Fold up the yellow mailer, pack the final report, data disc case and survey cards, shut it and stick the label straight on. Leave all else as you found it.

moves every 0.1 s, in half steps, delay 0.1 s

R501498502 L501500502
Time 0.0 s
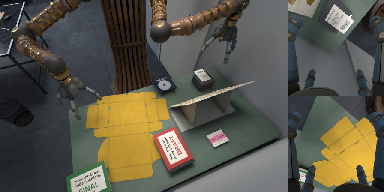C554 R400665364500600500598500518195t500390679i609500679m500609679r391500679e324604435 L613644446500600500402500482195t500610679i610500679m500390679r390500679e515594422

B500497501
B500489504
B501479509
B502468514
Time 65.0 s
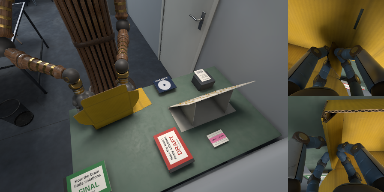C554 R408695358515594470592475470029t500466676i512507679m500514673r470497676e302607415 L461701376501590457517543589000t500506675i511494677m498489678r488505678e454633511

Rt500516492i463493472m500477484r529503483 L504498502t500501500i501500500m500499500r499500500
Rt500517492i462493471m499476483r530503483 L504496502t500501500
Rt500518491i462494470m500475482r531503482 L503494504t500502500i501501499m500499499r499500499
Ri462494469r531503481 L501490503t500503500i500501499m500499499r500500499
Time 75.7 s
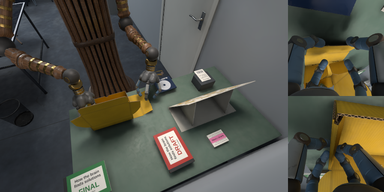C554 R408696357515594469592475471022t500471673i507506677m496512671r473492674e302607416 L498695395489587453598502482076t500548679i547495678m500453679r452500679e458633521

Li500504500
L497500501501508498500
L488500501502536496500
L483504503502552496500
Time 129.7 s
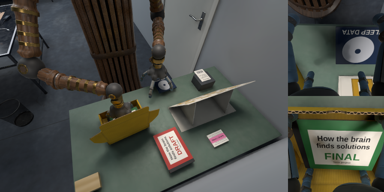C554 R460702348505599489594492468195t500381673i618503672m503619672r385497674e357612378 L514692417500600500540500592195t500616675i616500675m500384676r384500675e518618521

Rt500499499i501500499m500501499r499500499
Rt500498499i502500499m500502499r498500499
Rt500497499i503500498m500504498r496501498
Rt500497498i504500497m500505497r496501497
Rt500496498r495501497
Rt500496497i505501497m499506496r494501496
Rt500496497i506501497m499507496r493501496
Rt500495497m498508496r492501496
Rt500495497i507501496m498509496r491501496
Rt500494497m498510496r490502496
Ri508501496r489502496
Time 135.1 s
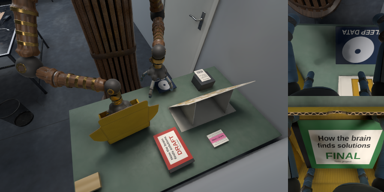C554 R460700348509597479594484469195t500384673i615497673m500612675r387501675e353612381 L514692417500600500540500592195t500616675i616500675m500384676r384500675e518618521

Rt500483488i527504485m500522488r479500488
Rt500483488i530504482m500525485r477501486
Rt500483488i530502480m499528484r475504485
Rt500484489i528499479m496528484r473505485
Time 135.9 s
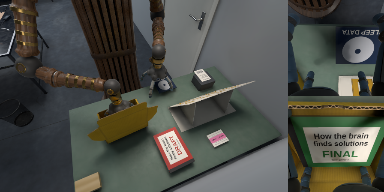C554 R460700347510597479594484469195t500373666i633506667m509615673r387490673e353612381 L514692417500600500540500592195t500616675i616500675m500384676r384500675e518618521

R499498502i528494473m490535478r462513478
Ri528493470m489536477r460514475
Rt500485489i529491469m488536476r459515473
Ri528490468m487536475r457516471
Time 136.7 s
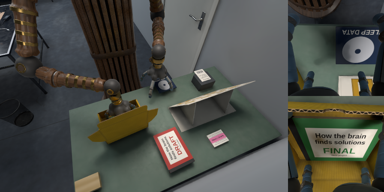C554 R460701348510597480594484469195t500374668i631512669m509623674r385487678e353612381 L514692417500600500540500592195t500616675i616500675m500384676r384500675e518618521

Rt500481486i520482475m483536465r458524463
Ri521480474m482535466r461525465
Rt500481485i521479473m481532468r464527467
Rt500480484i521478473m480528471r468528469
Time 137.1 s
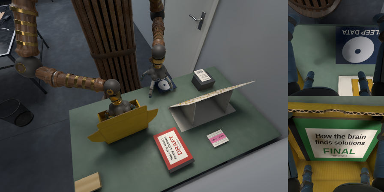C554 R460701348510597480594484469195t500373668i630512670m508624674r385488678e353612381 L514692417500600500540500592195t500616675i616500675m500384676r384500675e518618521

Rt500488492i504477491m479506490r486528486
Rt500502503i479485507m488487502r505518498
Rt500510508i477488508m491484504r508515500
Rt500514510i487497507m497490506r501508502
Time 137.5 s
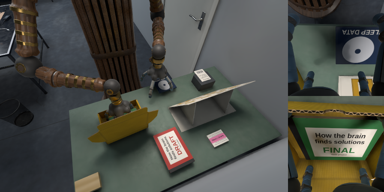C554 R460700347511597480594483469195t500374669i618500673m500617674r390496677e353612381 L514692417500600500540500592195t500616675i616500675m500384676r384500675e518618521

Rt500514508i507501497m502495504r503502502
Rt500512505i509501496m501496502
Rt500506501i481501506m500484504r515500504
Rt500515503i461500509m500468505r531500505
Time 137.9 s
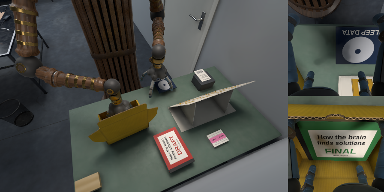C554 R460700347509597480594485469195t500387677i617500674m500608679r394500679e353612381 L514692417500600500540500592195t500616675i616500675m500384676r384500675e518618521

Rt500524505i445500508m500454504r545500504
hold
Rt500518505i463499499m500478497r522500496
Rt500512502i470499494m500487493r513500493
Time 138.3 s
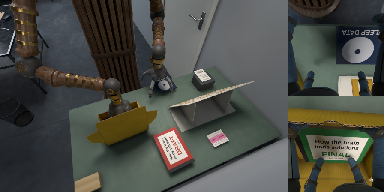C554 R460699348510598481594485469137t500407681i581501683m500563684r437500684e353612380 L514692417500600500540500592195t500616675i616500675m500384676r384500675e518618521

Rt500515498i480499495m500498495r502500495
R497504495t500509497i489500497m500508498r493500499
Rt500503497i495501498m500513500r487500500
R499498498t500495499i499501499m500513501r487500501
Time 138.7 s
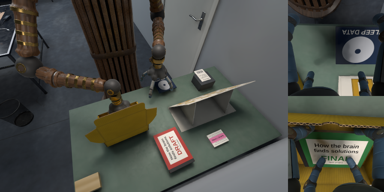C554 R460700348509598482594485469123t500419680i572500680m500561679r440500679e353612380 L514692416500600500540500592195t500616675i616500675m500384676r384500675e518618521

Rt500493499i503500499m500513500r487500500
R499496502
R499494504r494500500
R499494502t500504500i501502499m500506500r493500500
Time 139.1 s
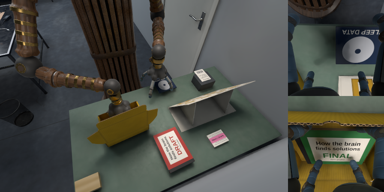C554 R460700348509598480594485469143t500412679i580498679m500574679r426500679e353612380 L514692416500600500540500592195t500616675i616500675m500384676r384500675e518618521

Rt500503500i506503499m500510500r489500500
Rt500497500i512504499m500515500r485500500
Rt500489500i519504499m500517500r483500500
Rt500482499i524503498m500518500r482500500
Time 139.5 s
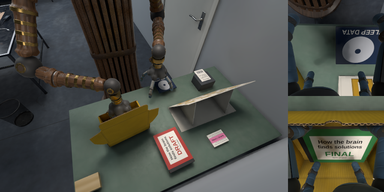C554 R460699347510597479594484469155t500412679i588500679m500587679r414500679e353612380 L514692417500600500540500592195t500616675i616500675m500384676r384500675e518618521

Rt500481499i526501497m500516500r483500500
Rt500485498i520500496
Rt500490499
Rt500499501i505499499r499500500 L498498499
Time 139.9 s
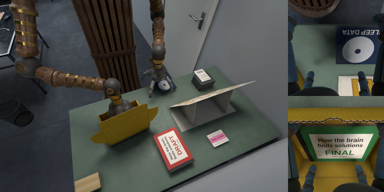C554 R460699347510597479594484469195t500390678i615502676m500605679r394500679e353612380 L514692417500600500540500592195t500616675i616500675m500384676r384500675e518618521

Rt500505502i501499501
Rt500507501i498498501 L498500501
Ri495498502
Ri492498502
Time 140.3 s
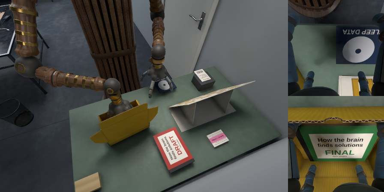C554 R460699347510597479594484469192t500394679i616501677m500606679r394500679e353612380 L514692416500600500540500592195t500616675i616500675m500384676r384500675e518618521

Ri492499502
Ri493500501 Lt500499501i498500501m500501501r501500501
R498494501 L499510502t500493504i492500503m500507503r507500503
R498488501 L501524502t500488504i487500503m500513503r513500503
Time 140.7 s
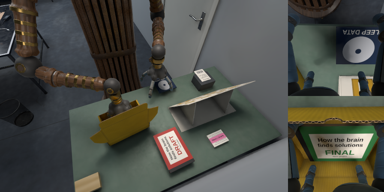C554 R460699347510597479594484469191t500395679i606500679m500606679r394500679e353612380 L514692416500600500540500592195t500616675i616500676m500385676r384500676e518618521

R499476502 L501528502m500513503r513500503
R499464502 L499524502t500494501i490500501m500510501r510500501
R497446503 L499514502t500498500i489500500m500510500r510500500
R496432505 L499504502t500497500i487500500m500511500r512500500
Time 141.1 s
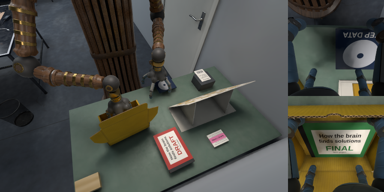C554 R460693348510597479594484469191t500395679i606500679m500605679r394500679e352611380 L514698417500600500540500592185t500604679i601500679m500399679r399500679e518618521

R487426523 Lt500493500i488500500m500511500r512500500
R473430551 Lt500502500i489500500m500511500r498501500
R453440555 Lt500495502i493500501m500506501r508502502
R432452541502500501500 Lt500486504i483500502m500516502r522504503
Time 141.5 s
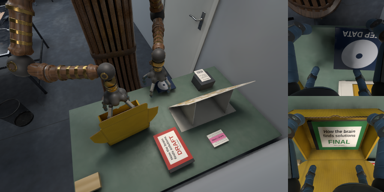C554 R456678354510597479594483469191t500395679i606500679m500605679r394500679e347609379 L514698416500600500540500592171t500604679i586500679m500413679r404498678e518618521

R416462511504500499500 Lt500476503i472500500m500527500r536502501
R408468480506500500500 Lt500476503i474500499m500526499r534505500
R407472463 Lt500471501i474500496m500526496r538512497
R406472459506500502500 Lt500473500i487500497m500513497r531521497
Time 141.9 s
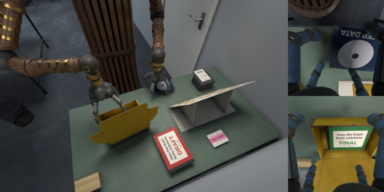C554 R438669355511598481594483469191t500395679i606500679m500605679r394500679e330602381 L514698417500600500540500592139t500597680i560500679m500439679r417486680e518618520

R406472459506500500500 L499480502t500480500i503500500m500498500r519524499
R407470461506498500500 L499452502t500486501i515500502m500485502r512525500
R407470461506498500500 L491428493t500490501i519500502m500481502r508522500
R408472459 L478418481t500492502i516500501m500483501r507518501
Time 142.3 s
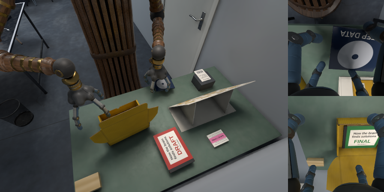C554 R418663346512598485594484469191t500395679i606500679m500605679r394500679e312590385 L514691416500600499540500592138t500596678i561500679m500438679r415487678e518618521

R408472459504500499500 L455436462502498501500t500493501i513500500m500487500r508515501
R410472460504500499500 L433468442t500493501i509500500m500491500r508512501
R415474461504500499500 L420490429502498501500i507500500m500493500r508510501
R426476467504500501500 L418498429500496500500t500493502i505500500r508509501
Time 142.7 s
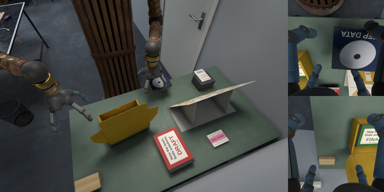C554 R398657337513598488594484469191t500395679i606500679m500605679r394500679e298577391 L503680406500600500539500592156t500599678i576500679m500423680r410492678e515623511

R443480475504500501500 L418502429i503500500
R457484484 L418502431500498500500t500489502i498500500m500502500r512511501
R476488491 L420502431500496500500t500484502i491500500m500509500r518512501
L420502429t500478502i481500499m500519499r529513500
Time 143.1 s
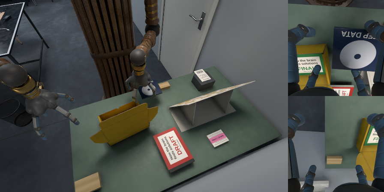C554 R385654331512599491594485469191t500395679i606500679m500605679r394500679e291570394 L484681390500600500536500593158t500599678i578500679m500421680r409493678e509630492

L418502429499498502500t500472502i474500497m500526497r539514498
R501500502 L420502429498496501500t500476502i484500498m500516498r534515499
L420502431t500482502i500500501m500499500r522519500
L420500431500498500500t500487502i513500502m500487502r513520501
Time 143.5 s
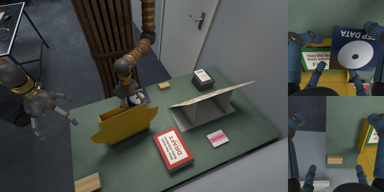C554 R385654331512599491594485469191t500395679i606500679m500605679r394500679e291569394 L466682374500600500534500594133t500597678i555500677m500444677r416487678e501633473

L425500435499498502500t500489502i516500502m500483502r509518501
L435500444498498501500t500491502i514500501m500486501r507516501
L450500457498498501500t500493502i511500500m500489500r508513501
L461498468t500493501i508500499m500492499r508511501
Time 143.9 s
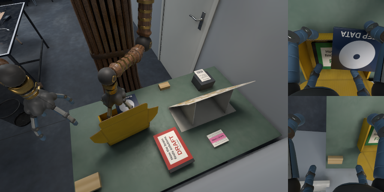C554 R385654331512599491594485469191t500395679i606500679m500605679r394500679e291569395 L450682360501600500532499595152t500598678i572500680m500426680r411491678e493632455

L478498483t500493501i506500499r508510501
L493498496t500493501m500496500
Lm500499500
Lt500489502i496500500m500504500r513511501
